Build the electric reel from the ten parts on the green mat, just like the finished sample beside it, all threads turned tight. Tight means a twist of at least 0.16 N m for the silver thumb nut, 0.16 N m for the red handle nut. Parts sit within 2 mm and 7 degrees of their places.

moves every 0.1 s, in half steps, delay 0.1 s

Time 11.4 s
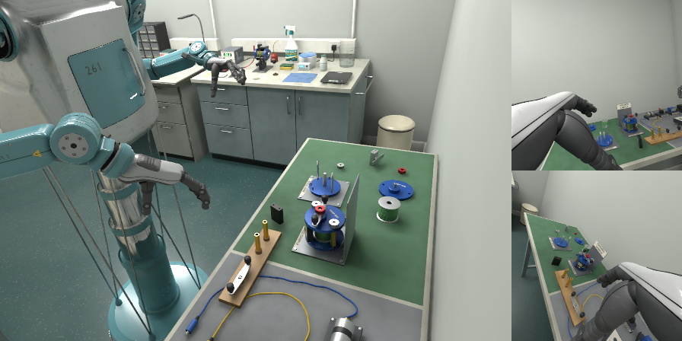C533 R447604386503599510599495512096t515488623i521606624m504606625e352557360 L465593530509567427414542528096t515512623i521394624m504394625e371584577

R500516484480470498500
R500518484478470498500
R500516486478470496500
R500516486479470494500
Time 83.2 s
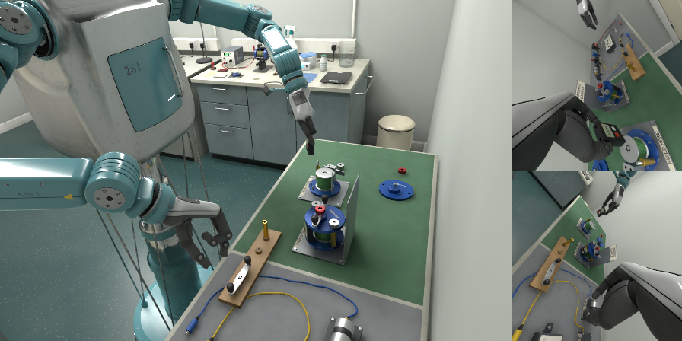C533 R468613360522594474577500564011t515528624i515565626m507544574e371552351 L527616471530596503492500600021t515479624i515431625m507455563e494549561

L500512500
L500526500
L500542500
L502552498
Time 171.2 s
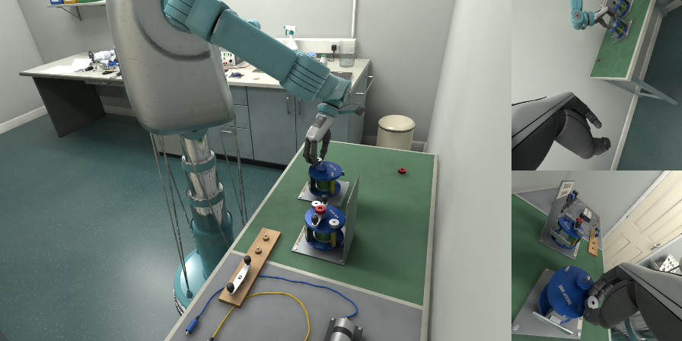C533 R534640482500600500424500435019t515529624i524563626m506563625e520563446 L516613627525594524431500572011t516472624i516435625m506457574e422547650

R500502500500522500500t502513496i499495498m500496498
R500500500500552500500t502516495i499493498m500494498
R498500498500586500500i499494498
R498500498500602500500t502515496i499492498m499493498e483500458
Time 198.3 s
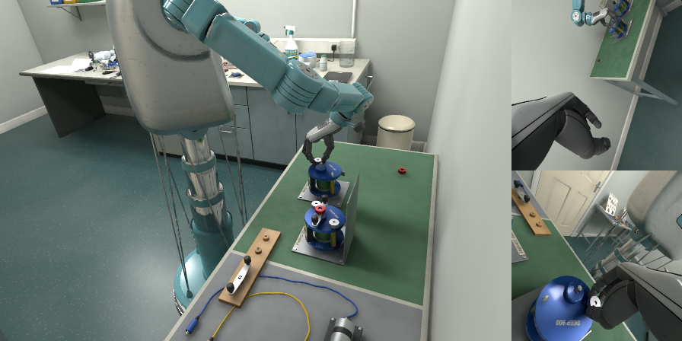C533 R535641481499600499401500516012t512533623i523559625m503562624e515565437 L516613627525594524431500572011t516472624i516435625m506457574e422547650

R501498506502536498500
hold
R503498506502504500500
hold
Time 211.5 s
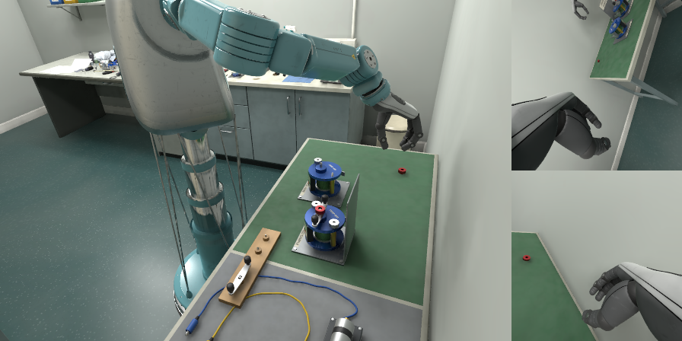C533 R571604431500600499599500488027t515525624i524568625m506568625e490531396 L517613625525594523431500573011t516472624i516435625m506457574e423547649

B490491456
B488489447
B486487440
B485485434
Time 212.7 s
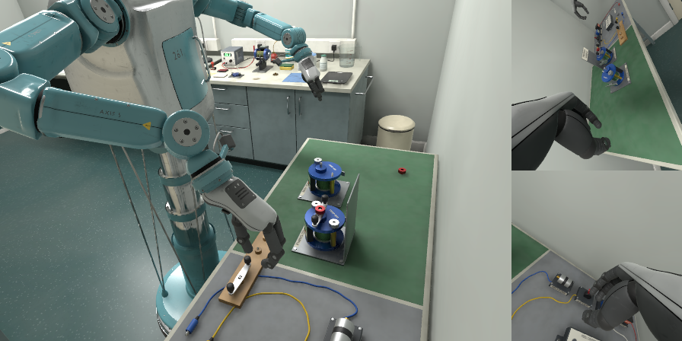C533 R484604349500600500577500436027t515525624i524568625m506568625e396531365 L544613542534594506482500598011t516472624i516435625m506457574e479547613

B488489449
B491491459
B494493469
B496496480
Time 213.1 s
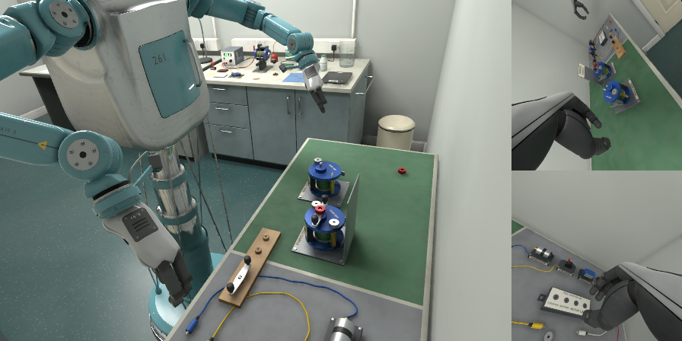C533 R452604337500600500566500424027t515525624i524568625m506568625e368531366 L543613517534594501498500600011t516472624i516435625m506457574e490547598

B498498491
hold
hold
hold
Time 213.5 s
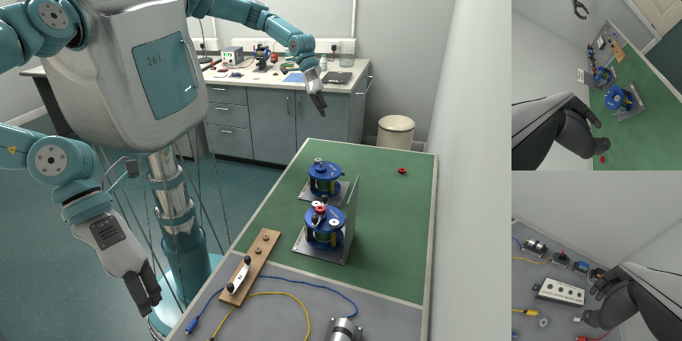C533 R445604335500600500563500422027t515525624i524568625m506568625e362531367 L542613512534594499502500600011t516472624i516435625m506457574e492547594

hold
R498500500
hold
hold
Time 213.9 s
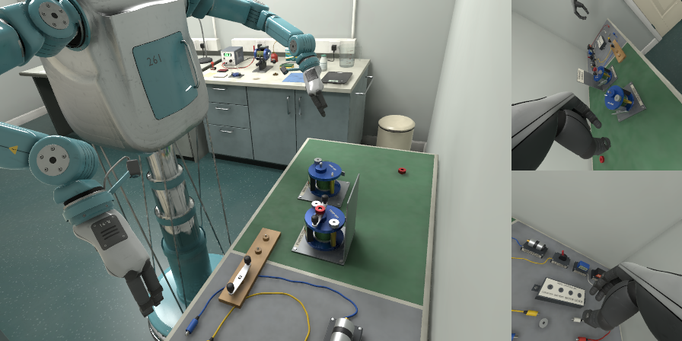C533 R445604335500600500563500422027t515525624i524568625m506568625e362531367 L542613512534594499502500600011t516472624i516435625m506457574e492547594

hold
R500514500t500495500i500505500m500505500
R500532500t500490500i500510500m500510500
R500552500t500485500i500515500m500515500
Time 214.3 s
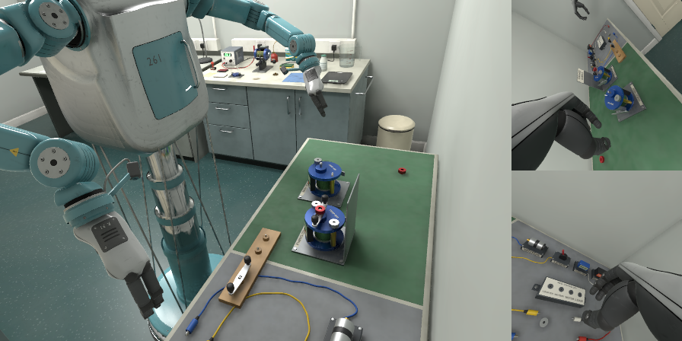C533 R445606335500600500563500422033t515523624i524571625m506571625e362531367 L542613512534594499502500600011t516472624i516435625m506457574e492547594

R502568502t500483500i500517500m500517500
R500584502t500486500i500514500m500514500
R500594502i500508500
R500598500
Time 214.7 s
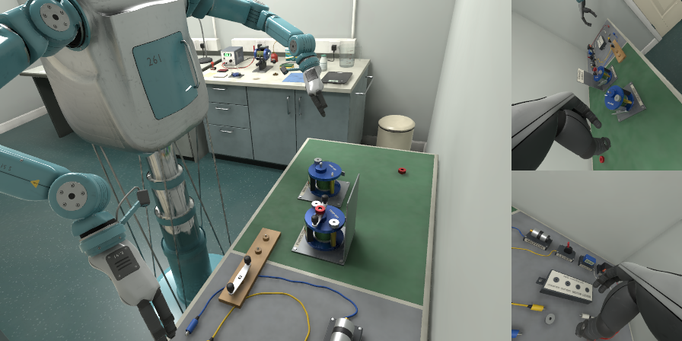C533 R445622335500600500563500422070t515505625i524590625m506590626e365539367 L542613512534594499502500600011t516472624i516435625m506457574e492547594

R500594500
R500584502
R500568502
R500548502
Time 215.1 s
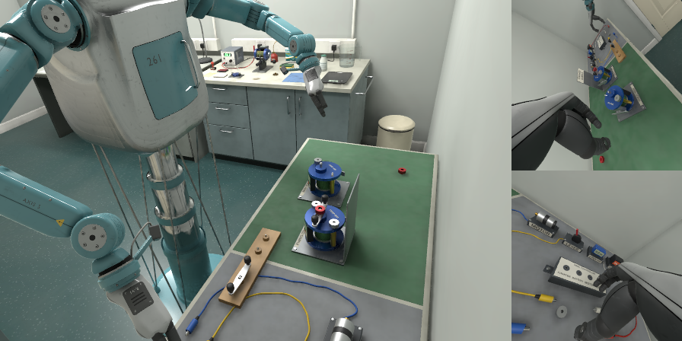C533 R445641335500600500563500422074t515502624i524591625m506591625e370552370 L542613512534594499502500600011t516472624i516435625m506457574e492547594

R500530500
R500516500
R500508500
hold
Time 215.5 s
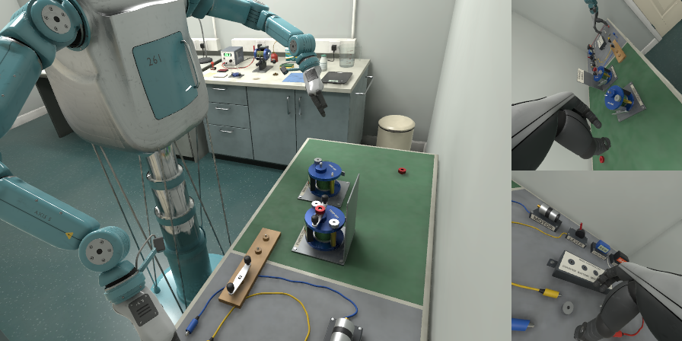C533 R445647336500600500563500422074t515502624i524591625m506591625e372558372 L542613512534594499502500600011t516472624i516435625m506457574e492547594

hold
hold
R504512504t500505500i500494500m500495500
R507524509t500511500i500489500m500489500
R510540515t500512500i500488500m500488500
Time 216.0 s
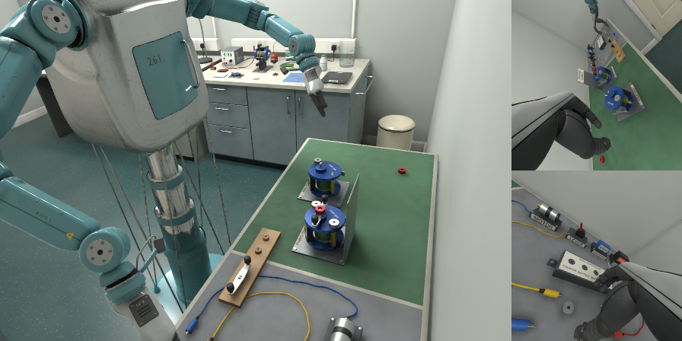C533 R445648336500600500563500422072t515503624i524590625m506590625e372559373 L542613512534594499502500600011t516472624i516435625m506457574e492547594

R512550517t500511500i500488500m500488500
R510550515t500510500i500488500m500488500
R507540509t500509500i500488500m500488500
R502528504t500509500i500488500m500487500
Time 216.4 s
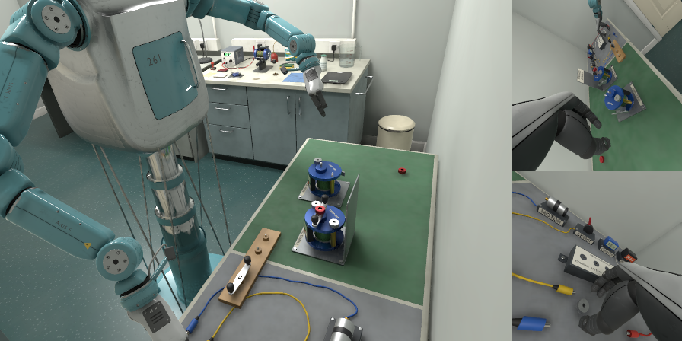C533 R448657339500600500563500422042t515517625i524574626m506575626e377566377 L542613512534594499502500600011t516472624i516435625m506457574e492547594

R502520502t500510500i500488500m500487500
R500512500t500511500i500494500m500494500
Rt500506500i500498500
Rt501504498i499497498m500498498
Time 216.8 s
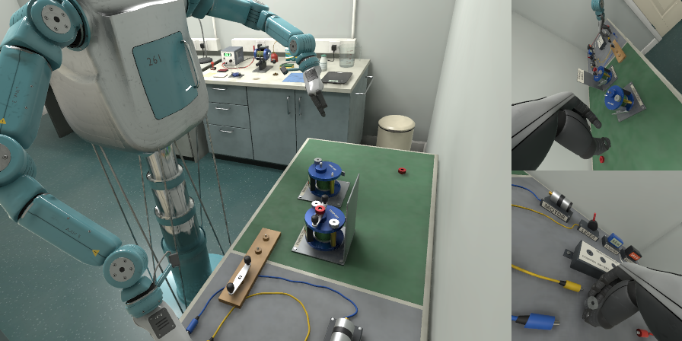C533 R448662340500600500563500422018t515528625i524561626m506560626e379569379 L542613512534594499502500600011t516472624i516435625m506457574e492547594

R500502500t501507497i499493498m500494497
Rt501510496i499492497m500493497
Ri499493498m500495498
Rt501512497i499493498m500495498
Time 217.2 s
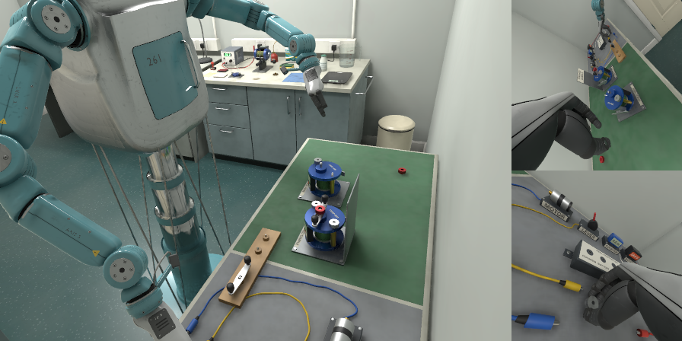C533 R448662339500600500563500422016t515529624i524560625m506559625e379569379 L542613512534594499502500600011t516472624i516435625m506457574e492547594

hold
hold
R500486500500496500500
R500472500500492500500
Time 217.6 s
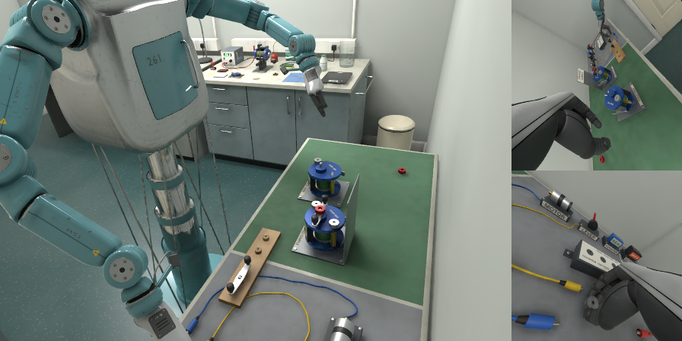C533 R448662339500600500563500422016t515529624i524560625m506559625e379569379 L542613512534594499502500600011t516472624i516435625m506457574e492547594

R502456504500484500500e483460474
R507446509500474500500
R512442515500468500500
R517444526502464500500
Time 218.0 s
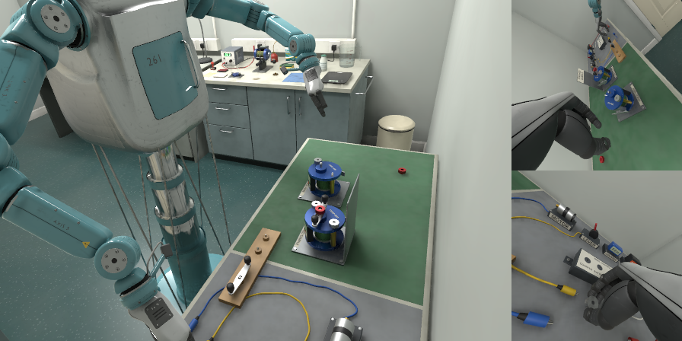C533 R449653340500600499571500430016t515529624i525560625m506559625e375562374 L542613512534594499502500600011t516472624i516435625m506457574e492547594

R524448535502462500500
R530454540500462500500
R531460544500462500500
R535466548502464500500
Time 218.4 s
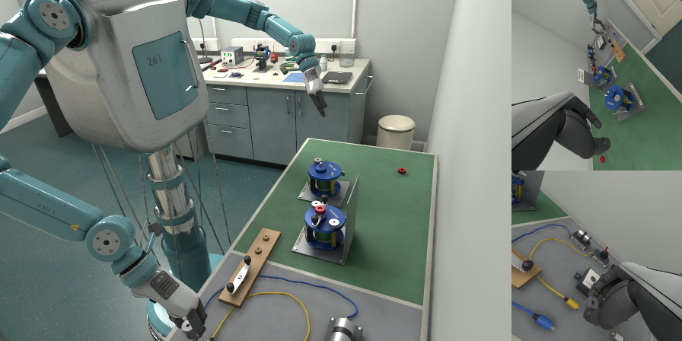C533 R453642347500600499588500452016t515529624i525560625m506559625e374553370 L542613512534594499502500600011t516472624i516435625m506457574e492547594

R537472550502464500500t502512497i498493498m500495499
R538476553502462500500
R538480553500462500500
R538482555500464498500
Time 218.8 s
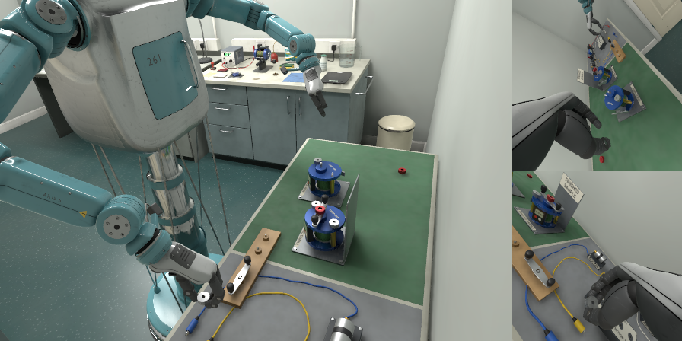C533 R461636358500600500597500477016t515529624i524560626m507559625e377549368 L542613512534594499502500600011t516472624i516435625m506457574e492547594

R538484555500464500500
R538484553500462500500
R538484555500462500500
R538484553500462500500e538498498
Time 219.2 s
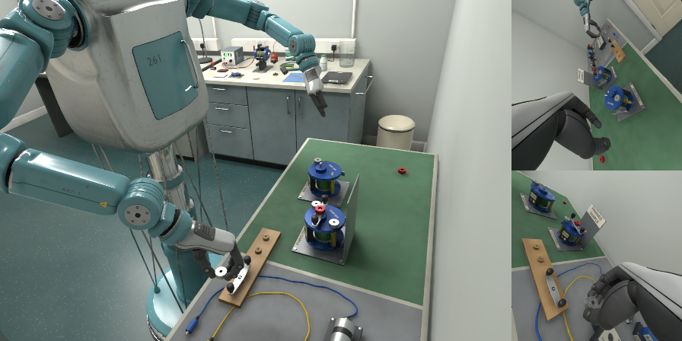C533 R469632369500600500600500504016t515529624i524560626m507559626e383549367 L542613512534594499502500600011t516472624i516435625m506457574e492547594

R540484555500462500500
R538486553500464500500
R538486553502464500500
R538484553502464500500
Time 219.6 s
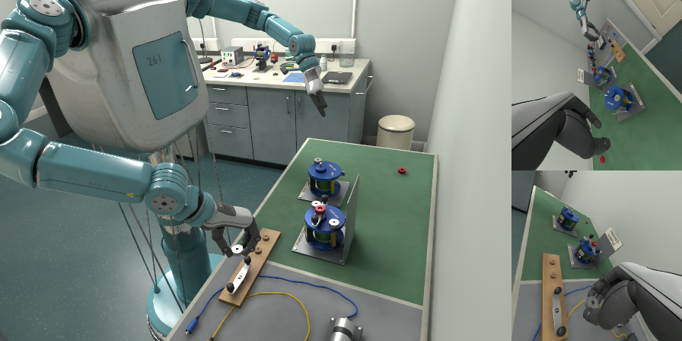C533 R477629381500600499595500531016t515529624i524560626m507559626e391550367 L542613512534594499502500600011t516472624i516435625m506457574e492547594

R538484555500462500500
R538486555498462500500
R538488555500464500500
R540488553500464500500
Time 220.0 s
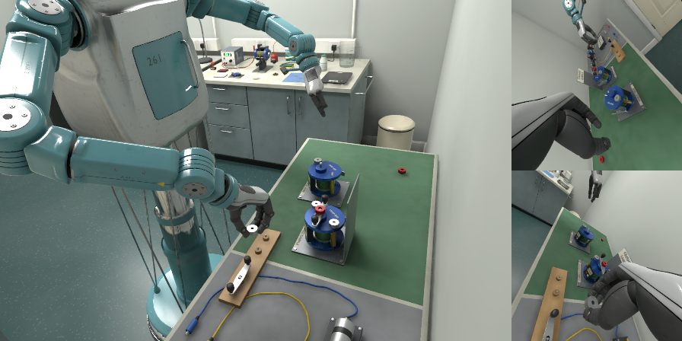C533 R485626392500600500583500556016t515529624i524560626m507559626e401552370 L542613512534594499502500600011t516472624i516435625m506457574e492547594

R540490553500464500500
R538494555500464500500
R538502555500464500500
R535510550500466500500e562508535
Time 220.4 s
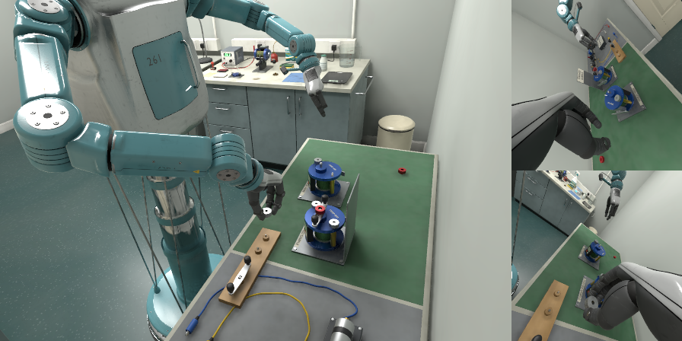C533 R494624404500600500565500576016t515529624i524560626m507559626e413555375 L542613512534594499502500600011t516472624i516435625m506457574e492547594

R526516535500472500500
R516520520500480500500
R505516509500490500500
hold
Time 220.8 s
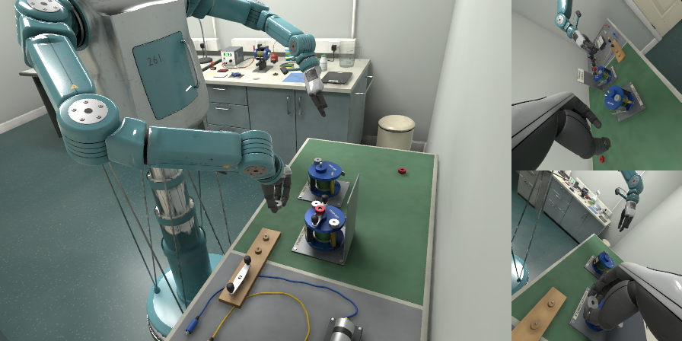C533 R500627412500600500548500588016t515529624i524560626m507559626e424557382 L542613512534594499502500600011t516472624i516435625m506457574e492547594

hold
hold
B502504505
B507514518
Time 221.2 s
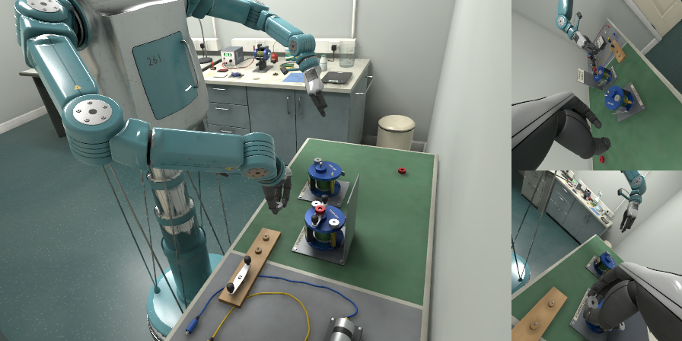C533 R500628412500600500546500589016t515529624i524560626m507559626e424558382 L542613512534594499502500600011t516472624i516435625m506457574e492547594

B513527535
B519539549
Rt502511497m499495497 B522547557
B522548558
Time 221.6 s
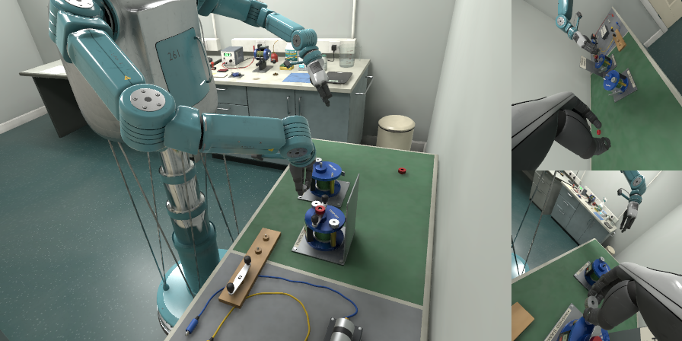C533 R520628433500600500536500593016t515529624i524560626m507559626e444558392 L551613537534594503490500600011t516472624i516435625m506457574e492547610

B519542552
B515532540
B509518523
hold
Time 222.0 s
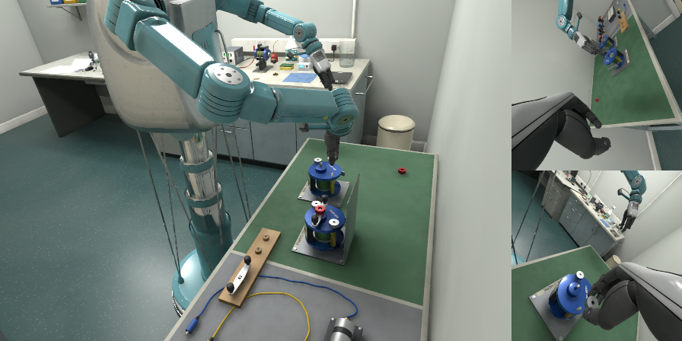C533 R542628463500600500522501598015t516529624i524560626m506558625e476558413 L558613570533594508476500597011t516472624i516435625m506457574e488547635

hold
hold
hold
Ri499492497m500496499
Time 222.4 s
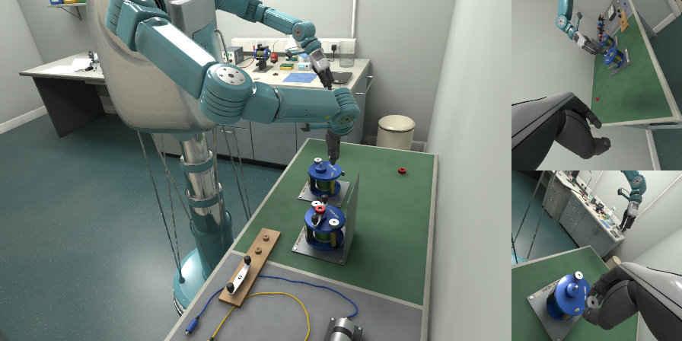C533 R542628462500600500522500598015t516529624i524560626m506558625e478558414 L557613570534594508476500597011t516472624i516435625m506457574e488547637

hold
hold
hold
hold
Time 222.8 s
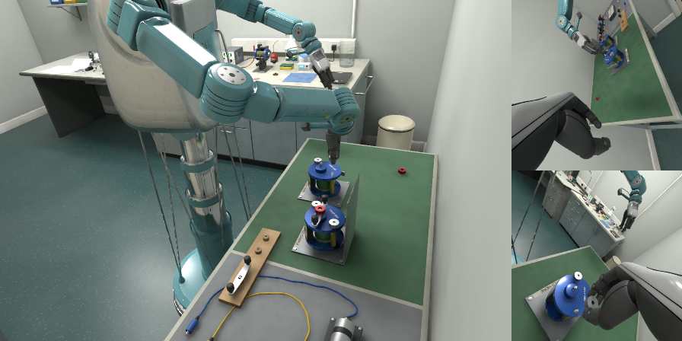C533 R542628463500600500522500598015t516529624i525560625m506558625e478558414 L557613570533594508476500597011t516472624i516435625m506457574e488547637

hold
R500516500
R498532500
R498534502
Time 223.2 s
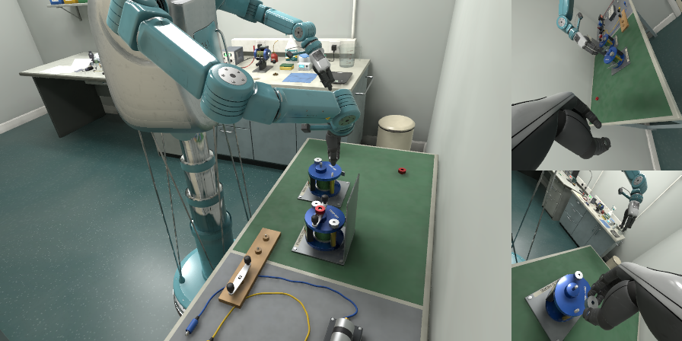C533 R542630463500600500522500598015t516529624i525560625m506558625e478558415 L557613570533594508476500597011t516472624i516435625m506457574e488547637

R500526502
R500518500
R500510500t500511497
hold
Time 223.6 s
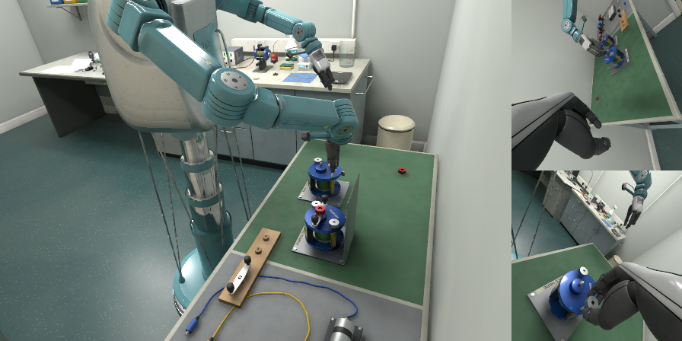C533 R542635463500600500522500598015t516528624i525560625m506558625e478561418 L557613570533594508476500597011t516472624i516435625m506457574e488547637

hold
R500500500
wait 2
R500502500
R500506500
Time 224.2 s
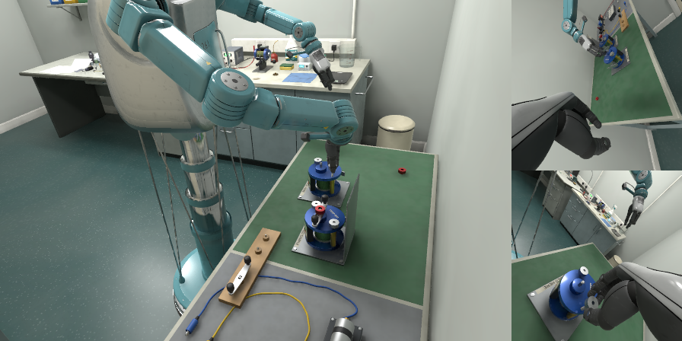C533 R542635463500600500522500598015t515528624i524559625m506558625e478561418 L557613570533594508476500597011t516472624i516435625m506457574e488547637

R500510500
R502508500502498498500
R502506500
R500506498
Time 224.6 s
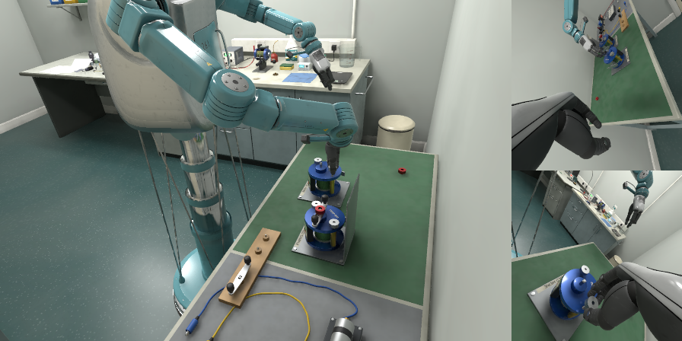C533 R542637463500600501521499598015t515528624i524559625m506558625e478562419 L557613570533594508476500597011t516472624i516435625m506457574e488547637

R500506498
R500506500
R500506500
R500506500
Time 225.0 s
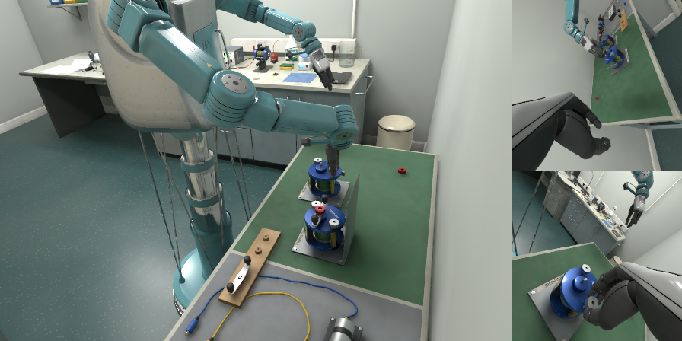C533 R542638463501600501521499598015t515528624i524559625m506558625e478563420 L557613570533594508476500597011t516472624i516435625m506457574e488547637

R500506500
R500506500
R500504500
R500504500
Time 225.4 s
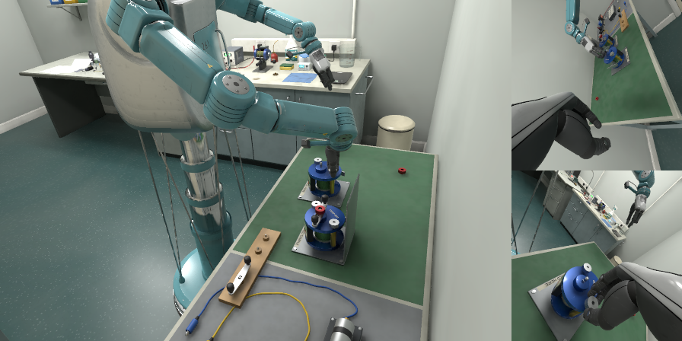C533 R542640463501600501521499598015t515528624i524559625m506558625e478564420 L557613570533594508476500597011t516472624i516435625m506457574e488547637

R500504500
hold
hold
R500500500500510500500
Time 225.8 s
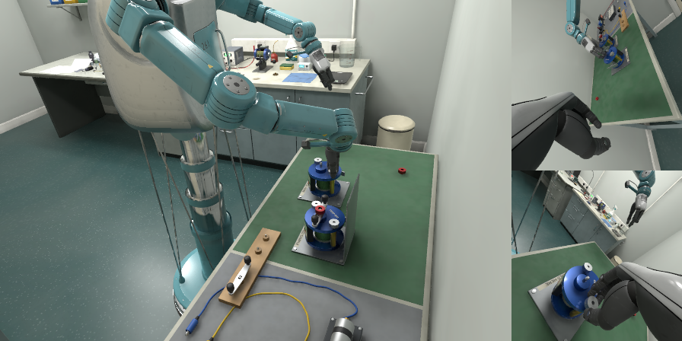C533 R542640463501600501521499598015t515528624i525559625m506558625e478564421 L557613570533594508476500597011t516472624i516435625m506457574e488547637

R500500500500524500500
R500500498500542500500
R502500498500558500500t503511498i498492498e474490461
R502502498500564500500
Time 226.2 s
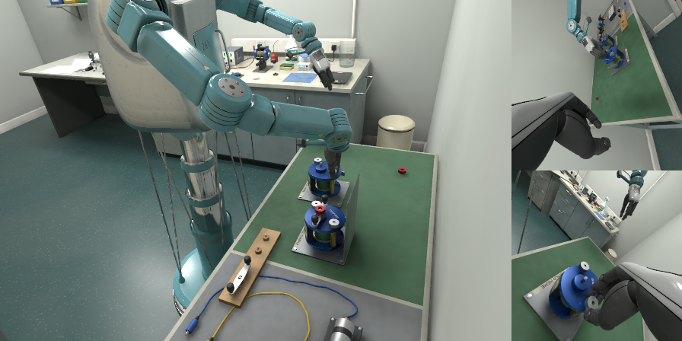C533 R542640463501600501537499593015t514529624i525559625m506558625e475564417 L557613570533594508476500597011t516472624i516435625m506457574e488547637

R500502500500566500500e473500473
R500502502502568500500e459530487
R500502500502572500500
R500502500500574500500
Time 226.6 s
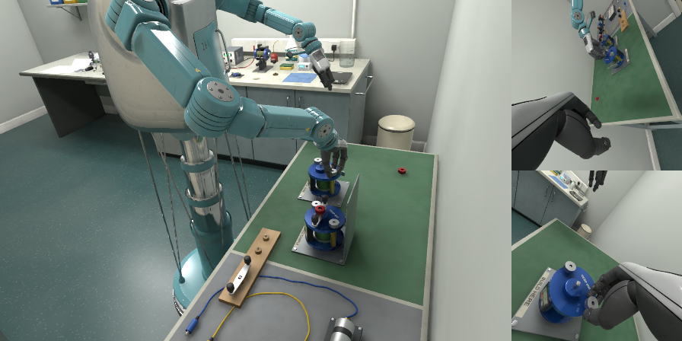C533 R543640463501600500576499566015t514528624i524559625m506558625e469565411 L557613570533594508476500597011t516472624i516435625m506457574e488547637

R500502500500580500500
R502502500500588500500
R502502500500590500500t504513497i498493497
R502500500500584498500
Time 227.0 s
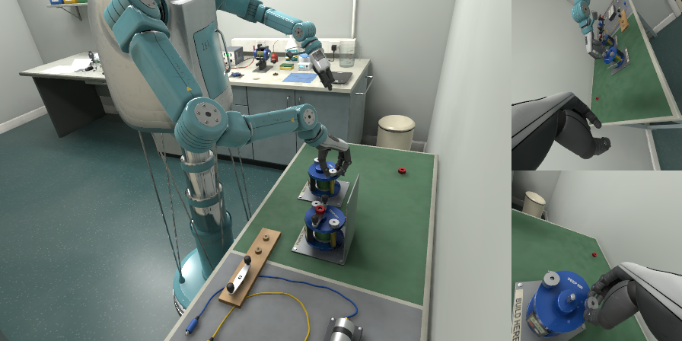C533 R543640463501600500599499514015t514528624i524558625m506558625e461576416 L557613570533594508476500597011t516472624i516435625m506457574e488547637

R502500500500554498500
R502500500500522500500
hold
hold
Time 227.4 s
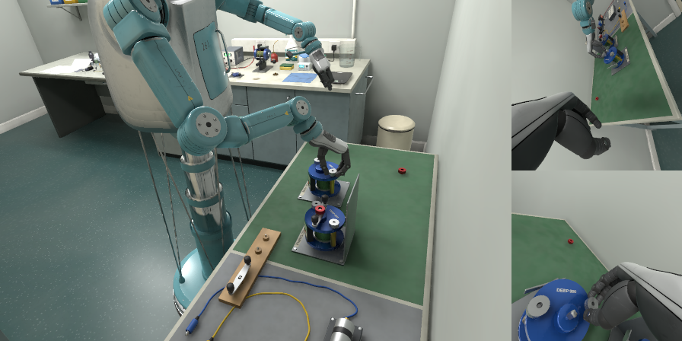C533 R543640462502600500597498474016t514528625i524558625m506558625e460582425 L557613570533594508476500597011t516472624i516435625m506457574e488547637

R500500502500498502500t503510498i499495498m500498499
R498500502500486502500t501503500i500498500m500499500
R498500502500450502500t500499500i500501500m500501500
R498500502500414502500t500498500m500501500
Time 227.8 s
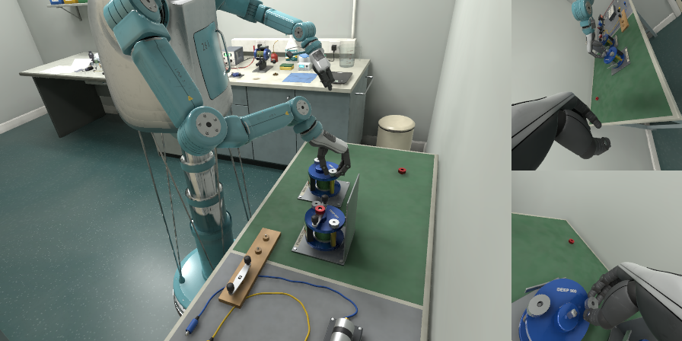C533 R543640462501600500598499478016t514528625i524559625m506558625e460582424 L557613570533594508476500597011t516472624i516435625m506457574e488547637

R498500502500404502500t500498500i500501500m500502500
R498500500500410502500t500497500i500502500m500502500
R498500500500418502500t500496500i500506500m500506500
R498500498500424500500t500499500i499507499m500508499
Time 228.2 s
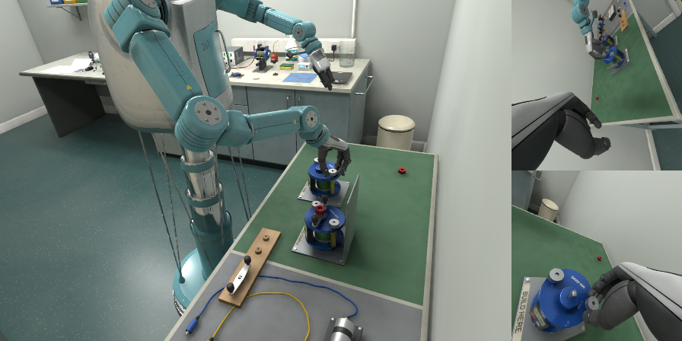C533 R542640463500600499591500541021t514525625i524562626m506561626e463571413 L557613570533594508476500597011t516472624i516435625m506457574e488547637

R500498496502428500500t501501500i500505500
R502498498502428502500t501502500i500502500m501503500
R502498502500422502500m501500500
R500498504500420500500
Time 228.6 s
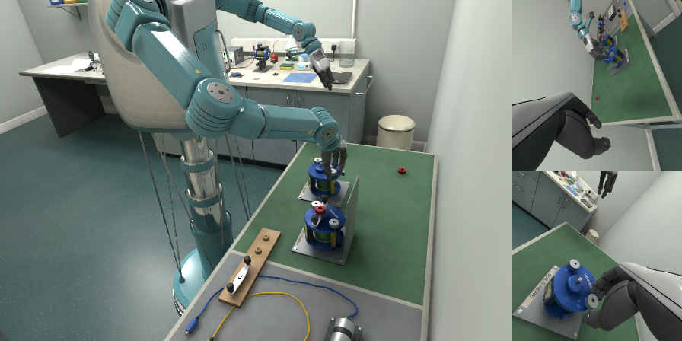C533 R542640462500600499558501582029t515524625i524568625m506569625e471564413 L557613570533594508476500597011t516472624i516435625m506457574e488547637

R498498504502444500500t500501500
R498498504502476500500
R500500500
hold
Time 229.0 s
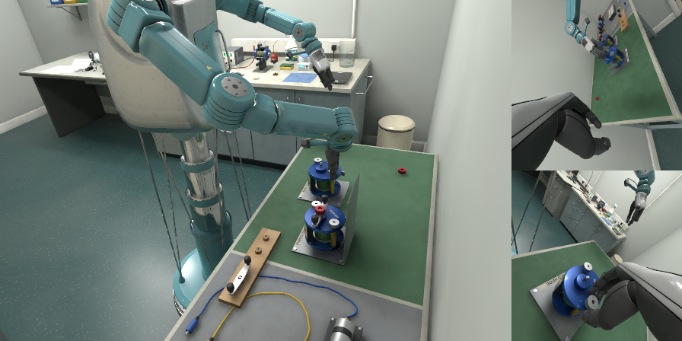C533 R542640462500600500522500598028t515526625i524568625m507568625e477565420 L557613570533594508476500597011t516472624i516435625m506457574e488547637

hold
Rt500503500i500499500m500499500
Rt500506500i500495500m500495500
R498502500500502500500
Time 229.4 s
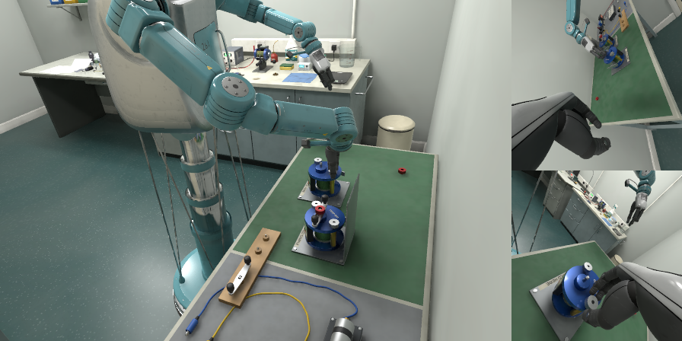C533 R542640463500600500521500598025t515527625i524568625m507568625e477565421 L557613570533594508476500597011t516472624i516435625m506457574e488547637

R498502500500506500500t500505500i500495500m500495500
R500502500500510500500t500502499i500499500m499500500
R500502500500520500500t501508498i499497499m500498499
R500502498498542500500t502514495i499495498m500495497
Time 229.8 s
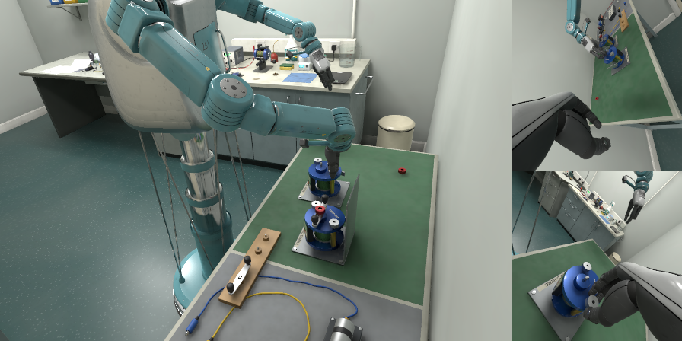C533 R542640462500600500527500596019t515530625i524564626m506564625e477565420 L557613570533594508476500597011t516472624i516435625m506457574e488547637

R500502498498562500500t502517494i499493497m500494497e470490458
R498500500500572498500e464498462
R498500502502574498500t502515495i499491498m499494498e456522479
R500500504502574500500e447550502
